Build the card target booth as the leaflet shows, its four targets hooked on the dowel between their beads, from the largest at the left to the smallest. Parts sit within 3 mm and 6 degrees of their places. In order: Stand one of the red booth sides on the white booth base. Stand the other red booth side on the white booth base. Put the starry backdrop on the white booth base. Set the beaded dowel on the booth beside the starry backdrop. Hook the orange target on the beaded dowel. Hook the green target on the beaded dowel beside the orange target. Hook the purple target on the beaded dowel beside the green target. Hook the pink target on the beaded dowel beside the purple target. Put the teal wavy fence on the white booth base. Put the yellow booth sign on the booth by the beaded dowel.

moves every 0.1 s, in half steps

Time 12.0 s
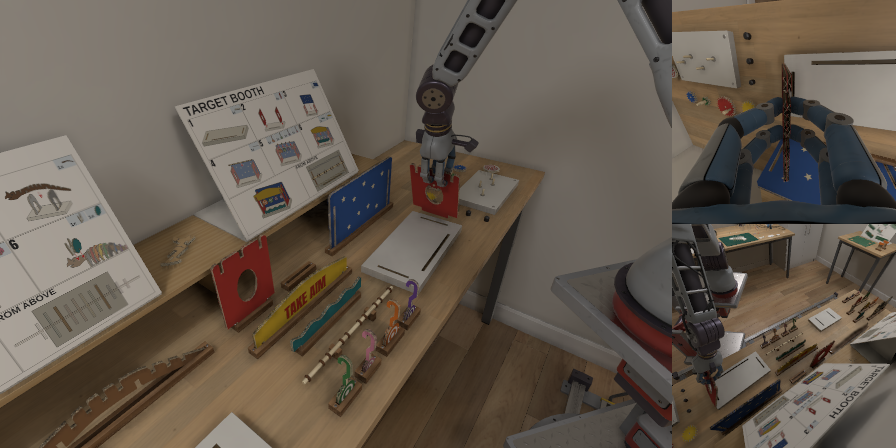C533 R566608469519594528448534421000t519495646i518510646m482509646r482494645e583474401

R502500502502498500500
hold
R500500500
hold
hold
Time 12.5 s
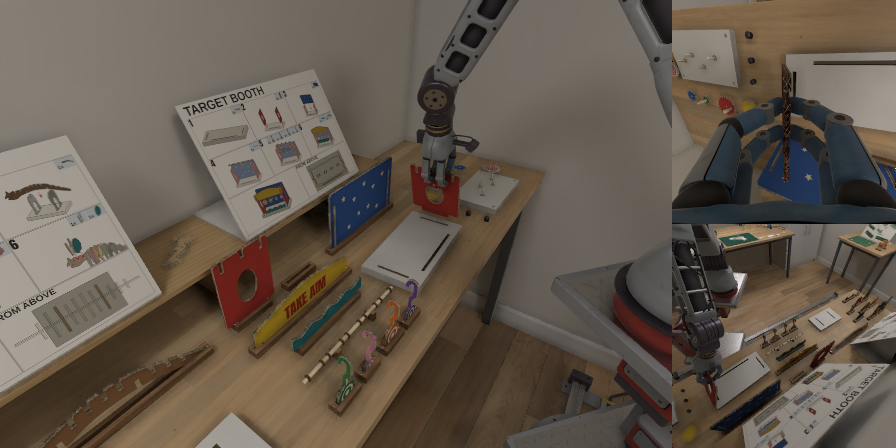C533 R566608469519594529449535422000t519495646i518510646m482509646r482494645e583474402

hold
R501500496496498499500
R502502489494496499500
R497506484494498499500
R492508481
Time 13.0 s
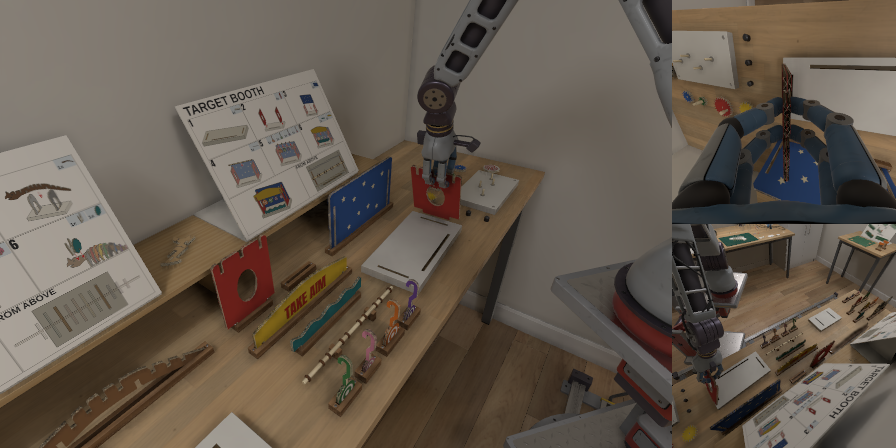C533 R566609467519595526450532420000t519495646i518510646m482509646r482494645e583474401

R491512485
R494512491
R495508495
R495502493
